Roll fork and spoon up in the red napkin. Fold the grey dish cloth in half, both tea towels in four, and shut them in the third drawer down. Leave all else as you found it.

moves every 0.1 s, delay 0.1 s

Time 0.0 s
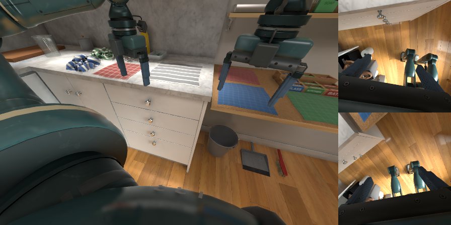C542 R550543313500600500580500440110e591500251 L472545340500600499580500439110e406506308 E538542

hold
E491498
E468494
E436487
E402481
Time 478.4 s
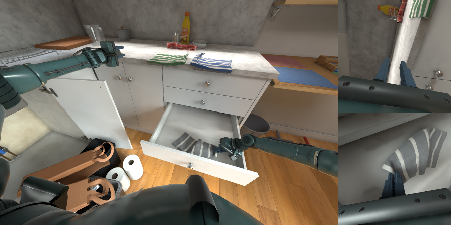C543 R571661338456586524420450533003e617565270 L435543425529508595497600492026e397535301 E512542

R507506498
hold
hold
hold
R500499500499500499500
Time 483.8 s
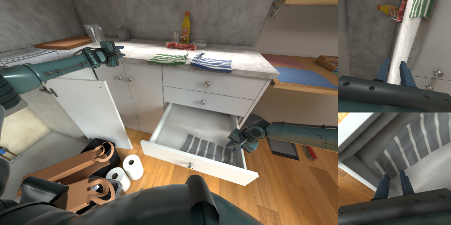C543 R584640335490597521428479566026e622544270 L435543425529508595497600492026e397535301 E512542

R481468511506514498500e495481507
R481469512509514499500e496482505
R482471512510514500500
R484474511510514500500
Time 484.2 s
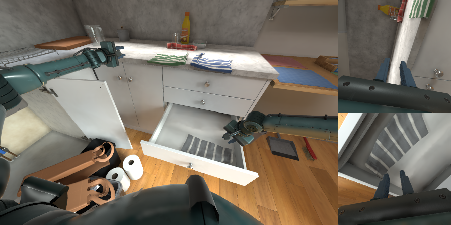C543 R577628339496595532440473575026e621538271 L435544425529508595497600492026e397535301 E512542

R485475511510513500500
R486479511509511500500
R487482510508510500500
R489485508506509500500
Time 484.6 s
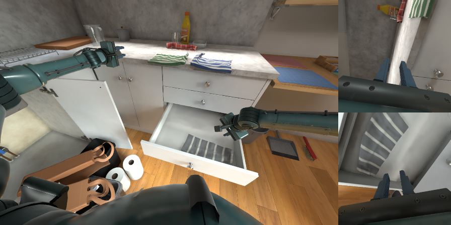C543 R571618343503589545454462580026e620535273 L435544425529508595497600492026e397535301 E512542

R490487507505508500500
R495492505504505500500
R498498502
R500501500500500500500
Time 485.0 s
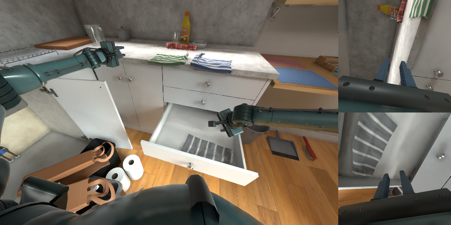C543 R568614346508586550462456581026e617535275 L435544425529508595497600492026e397535301 E512542

hold
R500500499500500500504 L501501499499500500504
R499501498499501500500 L506507491496500501500
R499503496498502501500 L512513482493500502500
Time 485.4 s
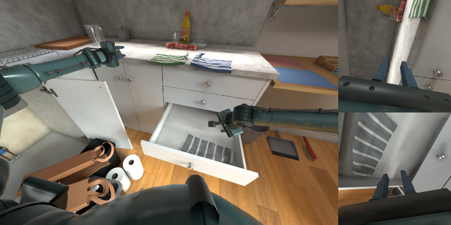C543 R567614345508586550462456582030e617535276 L436545424529511595497599490030e396534300 E512542

R498504496497503502500 L515516478491500503500
R499505495497503502500 L515518477490500503500
R498504496498503501500 L516519476490500503500e496482492
R498504495498503501500 L516520475489500503500
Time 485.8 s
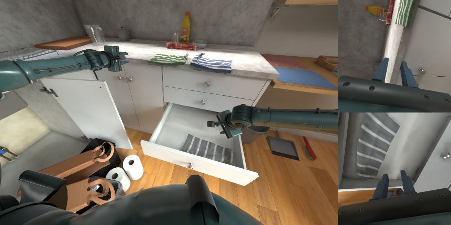C543 R567616344508588547466459584030e617535276 L442551416528523593493597478030e394530297 E512542

R497504495497503502500e498498502 L516520475489500503500
R498505495497503502500 L517521475489500504500e499493497
R498505496497504502500 L518522474489500504500e499497498
R498505495497504502500 L519523473488500504500e499500499
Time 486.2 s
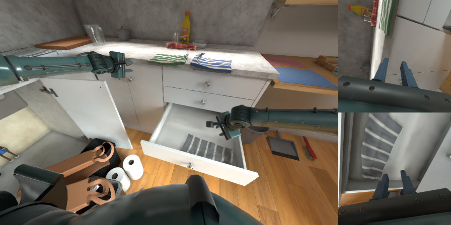C543 R566618341508590542472462588030e616536277 L450561403526541587488591461030e393524295 E512542

R497505495497504502500 L520524473487500503500e500503501
R497505494497504502500 L520525473487500503500e503500503
R497506494497504502500 L521526472488500504500
R498505494497504502500 L522525472488499503500
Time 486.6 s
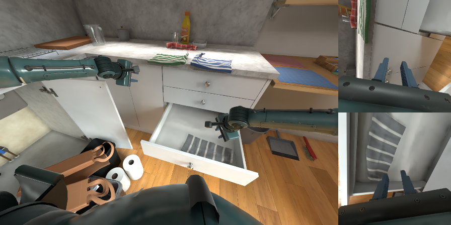C543 R565619339508592538478464591030e615536277 L458570393524555580485583447030e393524295 E512542

R498506494497504502500 L522527472488498503500
R497506494497504502500 L523528472488498503500
R497506494497504502500 L523529471488498502500
R497505494496504502500 L522529472489498502500
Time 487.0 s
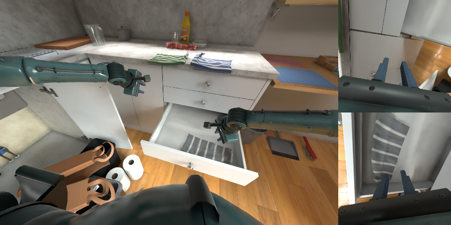C543 R564622337507594533485468594030e615538278 L469583380519571568483571431030e399523300 E512542

R497506494496504502500 L522529472489497503500
R497506494497504502500 L523528472488497503500e522497515
R497506493497505502500 L522528473488498502500e522497514
R497505494497504502500 L521528474489498502500e522502514
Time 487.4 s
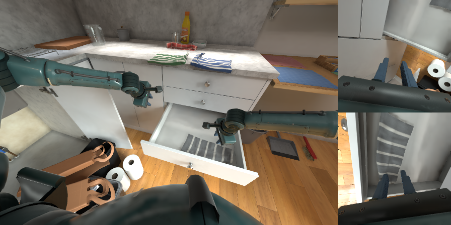C543 R563624334507596528491472596030e614539278 L477593369515581557483559421030e405523305 E512542

R497505495497504502500 L521529474489498502500
R498505494497504502500 L522528475489498503500
R498505494497504502500 L521527477490498503500
R497505495497504502500 L519526478490498502500
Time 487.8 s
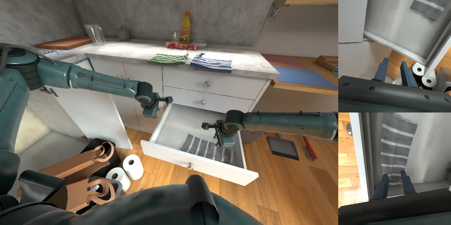C543 R562626331506597523498477597030e614540279 L486605359510589544484545412030e414525311 E512542

R497505495497503502500 L518525479490498502500
R497504495497503502500 L518525479491498502500
R498504495497503502500 L519524480491498502500e525510509
R498504496497503502500 L518524481491498502500e525510508
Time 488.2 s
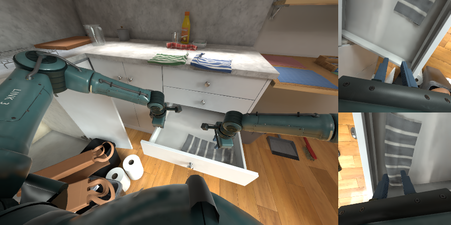C543 R560629329504598518504482598030e614542279 L496618348506595529486530406030e427531317 E512542

R498504496498503502500 L516523483492498502500
R498504495498503501500 L516522483492498501500
R498504495498503501500 L516522483492498501500
R498504496498503502500 L515521485493499502500
